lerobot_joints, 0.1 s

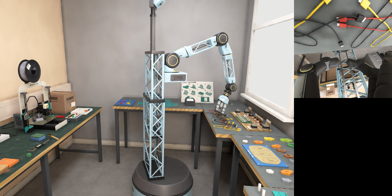R joints 1 63 -4 106 1 43 105, 511 -56 87, -52 -1 -85, -30 -93 20, 18, tips 0 -22 158, 30 122 159, 0 19 160, -30 122 159. Torso joints 739. Base. Camera -506 -1774 635, 19 96 -21, 98 -19 0
{"j1.pos": 1.4, "j2.pos": 63.2, "j3.pos": -4.5, "j4.pos": 105.6, "j5.pos": 1.3, "j6.pos": 42.6, "j7.pos": 105.0, "grip.pos": 12, "thumb_x.pos": 0.0, "thumb_y.pos": -21.6, "thumb_z.pos": 157.7, "index_x.pos": 30.3, "index_y.pos": 122.4, "index_z.pos": 159.1, "middle_x.pos": 0.0, "middle_y.pos": 19.4, "middle_z.pos": 160.0, "ring_x.pos": -30.3, "ring_y.pos": 122.0, "ring_z.pos": 159.4, "t1.pos": 739.0, "forward.pos": 0.0, "left.pos": 0.0, "turn_left.pos": 0.0}

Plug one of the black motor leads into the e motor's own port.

{"j1.pos": -0.6, "j2.pos": 67.9, "j3.pos": -3.3, "j4.pos": 98.5, "j5.pos": -5.9, "j6.pos": 53.8, "j7.pos": 98.8, "grip.pos": 12, "thumb_x.pos": 0.0, "thumb_y.pos": -21.7, "thumb_z.pos": 156.9, "index_x.pos": 30.3, "index_y.pos": 124.9, "index_z.pos": 156.7, "middle_x.pos": 0.0, "middle_y.pos": 19.6, "middle_z.pos": 160.2, "ring_x.pos": -30.3, "ring_y.pos": 125.8, "ring_z.pos": 155.6, "t1.pos": 738.7, "forward.pos": 0.0, "left.pos": 0.0, "turn_left.pos": 0.0}
